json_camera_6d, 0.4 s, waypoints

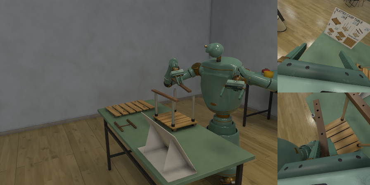R 362 -78 2024, 25 92 -32, -97 20 -17, 25. L 599 25 1525, -50 77 -39, -74 -15 66, 110. Base. Camera 828, -4 -96 -28
{"right": {"position": [0.362, -0.078, 2.024], "rotation": [0.088, -0.349, -0.933, -0.965, 0.201, -0.167], "gripper": 0.025}, "left": {"position": [0.599, 0.025, 1.525], "rotation": [-0.453, -0.616, -0.645, -0.739, -0.146, 0.658], "gripper": 0.110}, "base": [0.000, 0.000, 0.000]}

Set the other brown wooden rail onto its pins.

{"right": {"position": [0.383, -0.057, 2.003], "rotation": [0.308, -0.437, -0.846, -0.902, 0.148, -0.405], "gripper": 0.015}, "left": {"position": [0.599, 0.025, 1.525], "rotation": [-0.453, -0.616, -0.645, -0.739, -0.146, 0.658], "gripper": 0.110}, "base": [0.000, 0.000, 0.000]}
